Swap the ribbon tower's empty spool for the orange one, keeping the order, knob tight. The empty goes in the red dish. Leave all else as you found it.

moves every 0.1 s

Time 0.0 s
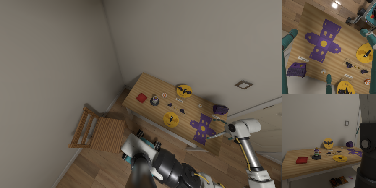C564 R649735279500600500417500555175t500404700i583548700m417548700e634668188

R498499500
B500499504
B501497516
B503494532
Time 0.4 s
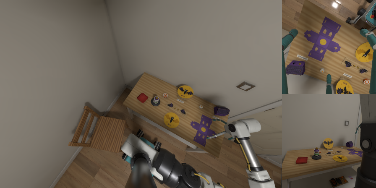C564 R649734279500600500417500555175t500404700i583548700m417548700e634668187

B504492546
B504490557
B505488566
R498498499 B506487570
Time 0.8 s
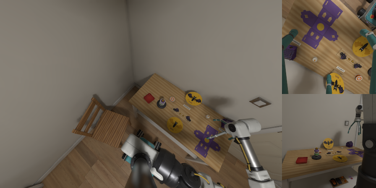C564 R649735279500600500417500555175t500404700i583548700m417548700e632668185

B506487570
B506489566
B505490559
B504492548
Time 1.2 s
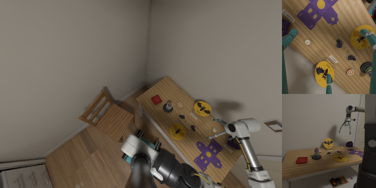C564 R648735279500600500417500555175t500404700i583548700m417548700e631668186

B502494534
B501497518
hold
hold
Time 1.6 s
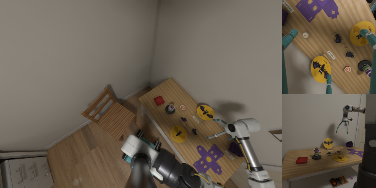C564 R648735279500600500417500555175t500404700i583548700m417548700e633668189

hold
hold
hold
R491499508500508500500t500505500i495497500m505497500
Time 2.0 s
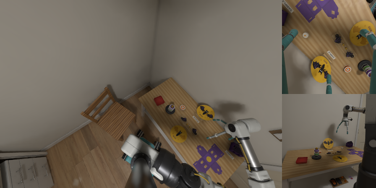C564 R649735279500600500417500556175t500404700i583548700m417548700e634668188

R481499517500517500500t500511500i491495500m509495500
R469499529500529500500t500512500i490494500m510494500
R461501537500539500500t500511500i491495500m509495500
R456504542500544500500t500511500i490495500m510495500
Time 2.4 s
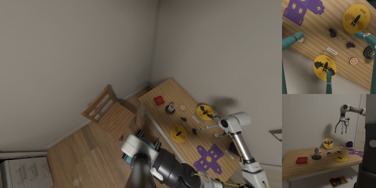C564 R638735289500600500443500582147t500420700i569540700m431540700e635673197

R454507544500546500500t500511500i491495500m509495500
R454510544500546500500t500511500i491494500m509494500
R455512543500546500500t500511500i491494500m509494500
R455514543500547500500t500511500i490494500m510495500e495519546
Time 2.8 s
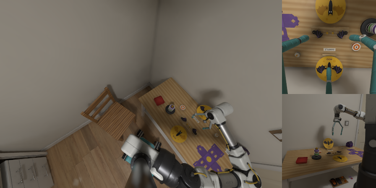C564 R622739305500600500497500600117t500436700i557532700m443532700e635684215

R455515543500547500500t500511500i490495500m510495500e494514546
R455515543500547500500t500511500i490495500m510494500e493510546
R455515542501546500500t500511500i490494500m510494500e490510546
R455515542501546500500t500511500i490494500m510494500e487511546
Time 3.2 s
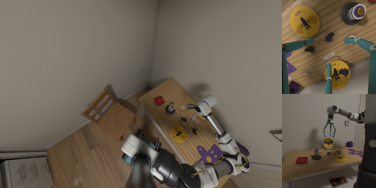C564 R607745321500600499553501585087t500451700i544525700m456525700e632689233

R455514542501546499500t500504499i495497499m505497499e486507546
R455515542500546500500t500515498i481489497m519489497e483508546
R456515543501546500500t500501500i499499500m501499500
R457517541501547500500t500498501i503502501m497502501
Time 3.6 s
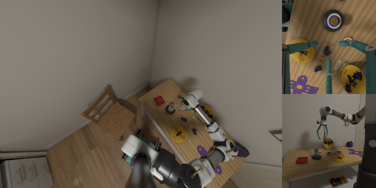C564 R592751336500600500590500543067t500459699i534519699m466519699e626692251

R459517538501545500500i507504501m493504501
R467516530500538500500
R476514521500529500500
R487509511501518499500
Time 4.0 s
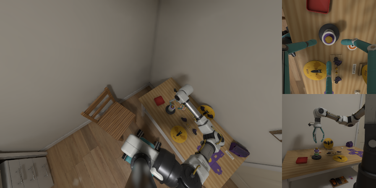C564 R581757347500600499600500499075t500456700i538522699m462522699e616700263

hold
R498500500
hold
hold
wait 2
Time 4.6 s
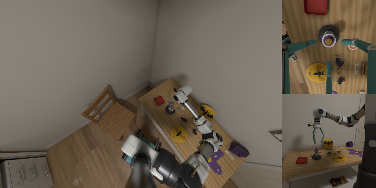C564 R581758347500600500600500495075t500456700i538522699m462522699e615701264

R498498500
R497498500
hold
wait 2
R498508500t500503500i498499500m502499500
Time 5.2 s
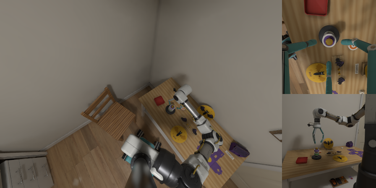C564 R581758347500600500600500495075t500456700i538522699m462522699e615701264

R498518500t500509500i493496500m507496500
R498527500t500512500i490494500m510494500e497508496
R498529500t500512500i490494500m510494500e497508495
R498529500t500513500i490494500m510494500
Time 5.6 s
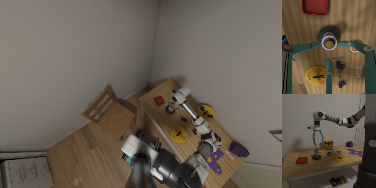C564 R580766348500600500600500495051t500469700i528516699m472516699e614704263

R498527499t500513500i490494500m510494500
R499521500t500506500i490494500m510494500
R499515500500500500500t500505500i496498500m504498500
R499508499t500501500
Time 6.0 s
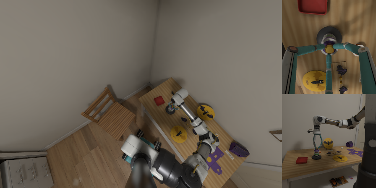C564 R580775348500600500600500495026t500481700i517510700m483510699e612707262

Rt500506498i495497498m505497498
Rt500509497i489494496m510494496
Rt500505498i493496498m506497498
R499499500t500506498i490494497m507496498
Rt500509497i487493496m510495497
Rt500510497i486492495m512494496
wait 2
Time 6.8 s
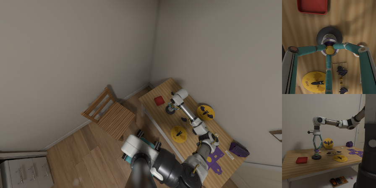C564 R580776348500600500600500495023t500484699i517510699m484508698e612707262

R499499499500498500500
R499500499500495500500
R499501499500491500500
R499502499500488500500
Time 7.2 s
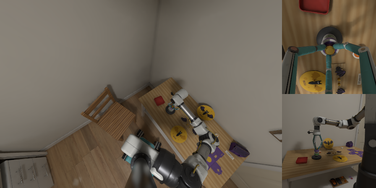C564 R580776348500600500600500502023t500484699i517510699m484508698e612707262

R499502500500482500500t500510497i486492495m513495496
R499502499500476500500t500511496i484491494m515494495
R499501499500466500500t500513496i482489494m518493494
R499501499500455500500t500514495i481489493m519492493
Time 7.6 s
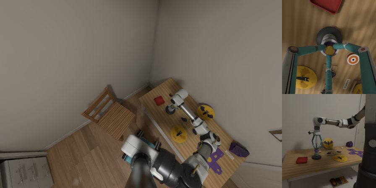C564 R581776348500600500594500535022t500485698i517509699m485508698e614705262

R499501500500447500500i480488492
R499501500500443500500
R498501500500442500500
R498500499500442500500i480489493
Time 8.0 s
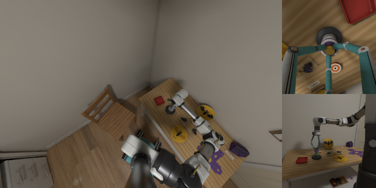C564 R581776348500600500549499587021t500485698i516509698m485508698e616700263

R498501499499442500500m519492494
R498501500499442500500
R498501500499442500500
R498501499500442500500
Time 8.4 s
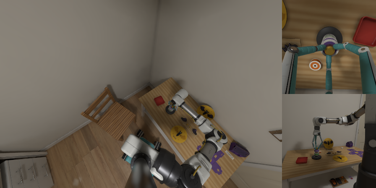C564 R581776348500600500480500598021t500485698i516510698m485508698e618696265

R498501499500442500500
R497501499500442500500
R497501499499442500500
R497501499499442500500t500513496i481487493m521492493
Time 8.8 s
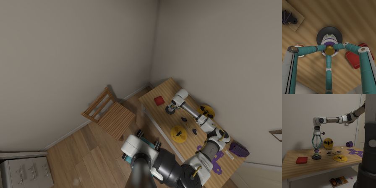C564 R581776348500600501421500561021t500485698i516510698m484508698e620691265

R497501499499442500500
R497501499499442500500
R497501498499442500500
R497501498500442500500
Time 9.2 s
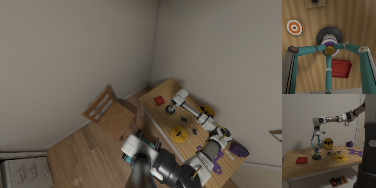C564 R581776348500600500400500494021t500485698i516509698m485508698e621687267

R497502498500442500500
R498502498500442500500
R498502498499442500500
R498501498499442499500
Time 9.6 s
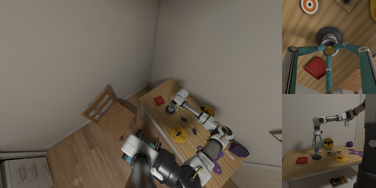C564 R581776348500600500429500430021t500485698i516509698m485508698e622683268

R498502498500442499500i480489493m520493493
R498502498500442500500
R498502498500442500500
R499501498500443500500
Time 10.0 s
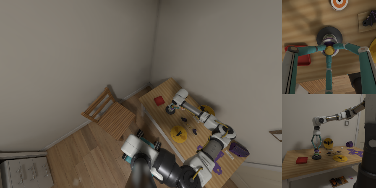C564 R581776348500600500493500400021t500485698i516509698m485508698e622680269

R499502498500449499500
R499502498500459500500
R499502498500475500500
hold
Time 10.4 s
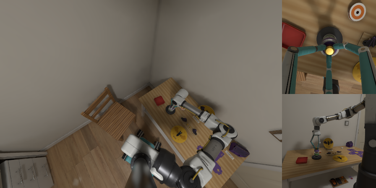C564 R581776348500600500537501407021t500485698i516509698m485508698e622678270

hold
hold
R499499499t500512496i481490493m518494494
R499497499499505500500t500505499i491496498m508497498
R498497499499520500500t500499500i500500501m499500500
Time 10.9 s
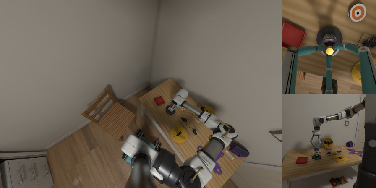C564 R581776348500600500537500407022t500484698i517509699m485509698e622677270

R498497499500538499500i501501500m499500500
R498497499500553499500t500499499i501501499m499501499
R499498499500561500500t500499500i501501499m498501500e500509496
R499498499500565500500t500499499i501501499
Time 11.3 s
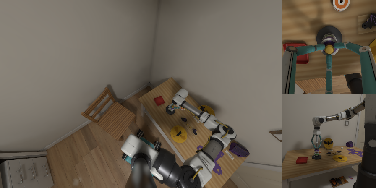C564 R581775348500600500480500402027t500481698i520510699m483510698e622680269

R499499499500566500500t500499500i501501500
R498499499500567500500i499500500
R499499499500567499500i499500500
R499499499500567499500
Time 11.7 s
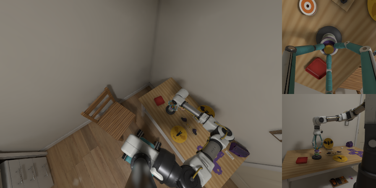C564 R581775347500600500414500448029t500479699i519510698m482510698e621685267

R498499499500567500500e498512496
R498499500500567500500
R498499499500567500500
R498499499500567500500t500502499
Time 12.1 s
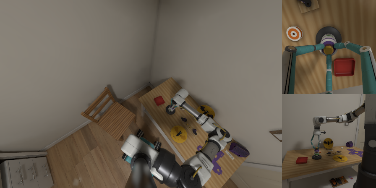C564 R580775347500600500404500529029t500479699i519511698m482510698e620690265

R498499499500566500500
R498499500500566500500
R498499500500567500500e494515496
R498499500500567500500
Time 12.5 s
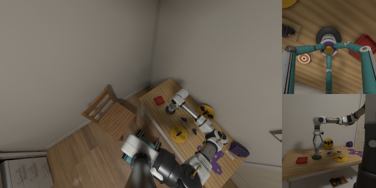C564 R580775347500600500457500590029t500480698i519511698m482511698e618696264

R498498500500567500500
R498499500500567500500t500501500
R498499500500567500500e491517496
R499499500500567500500
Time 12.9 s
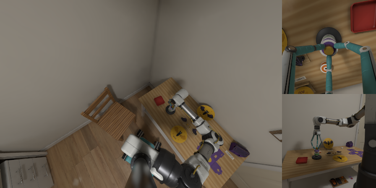C564 R580775347499600500538500592029t500481698i519511698m481511699e615703262

R499499500500566499500t500499500m501499499
R498500500500566500500
R498499500500565500500e488519497
R499499500500558500500
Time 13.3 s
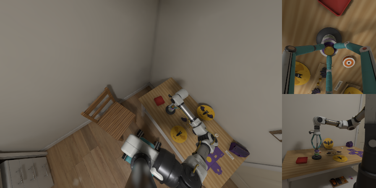C564 R580775348499600500594500535030t500480698i519511698m481511698e610710261

R499499500500547499500m501498500
R499499499500529499500
Rm501499500
hold
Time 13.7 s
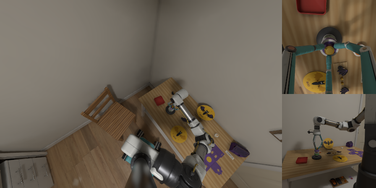C564 R580775347500600500600500492029t500480698i519511698m482510698e608713260

hold
R498499500500500500500
Rt500499501i499500501m500500501
R499499500500497500500t500501501i498499501m502499501
R500500500500494500500t500502501i497499501
R500500500500488500500t500503500i496498500m499500500
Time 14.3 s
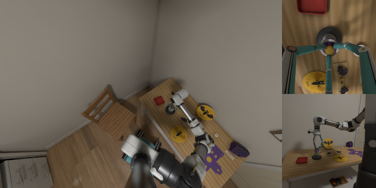C564 R580775348500600500600500495027t500481699i518510700m482510699e608713261

R499500500500481500500t500504500i496498500m499501500
R499499499500466500500t500499500i499500500m501500500e510487502
R499499499500451500500t500503499i495496498m507497498
R499498499500441500500t500505499i493494497m509495498
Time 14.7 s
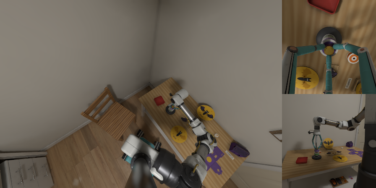C564 R581775347500600500595500532025t500481699i516510700m483510699e611709261

R498499499500438500500t500506498i492495497
R499498499500438500500t500507498i491494497m508495498e513480503
R499498499500438500500t500508497i490493496m509494496
R499498499500437500500t500508497i489492495m511493496
